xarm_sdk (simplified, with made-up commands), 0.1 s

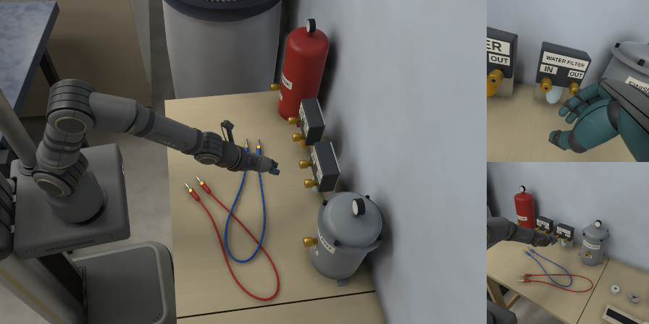R 564 -41 148, 32 35 -88, 83 -55 8, 21, tips 12 22 105, 18 56 105, 3 56 105. Base. Camera 325 -666 1130, 16 55 -82, 97 -24 3
arm.set_servo_cartesian([564.1, -41.0, 148.4, 174.7, -27.7, 59.0])
arm.set_gripper_position(222)
arm.move_thumb(12.3, 22.4, 104.6)
arm.move_index(18.0, 56.0, 105.3)
arm.move_middle(3.5, 56.1, 105.2)
base.move(0.0, 0.0, 0.0)

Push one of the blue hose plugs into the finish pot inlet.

arm.set_servo_cartesian([580.5, 27.1, 120.0, 170.9, -26.5, 69.2])
arm.move_thumb(12.3, 22.2, 104.6)
arm.move_index(17.5, 56.2, 105.1)
arm.move_middle(3.5, 56.2, 105.3)
base.move(0.0, 0.1, 0.0)
